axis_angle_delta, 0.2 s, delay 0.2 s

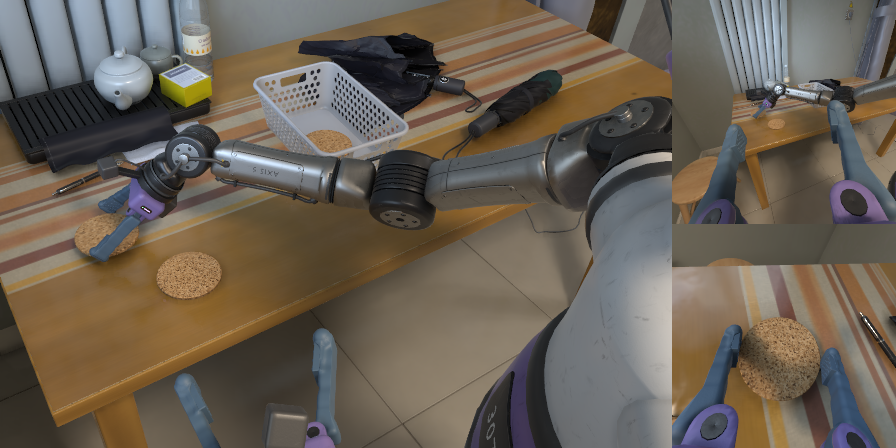R 764 -324 782, 69 25 -68, 34 -94 0, 97. L 384 72 1059, 43 -90 -7, -87 -43 22, 100. Camera 278 376 1506, 12 -74 -67, -98 -20 5

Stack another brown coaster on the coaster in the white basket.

right position: -3.9 -4.8 5.4; rotation: -0.02 -0.01 -1.00 6.1; gripper: 8.5
left position: 0.0 0.0 0.0
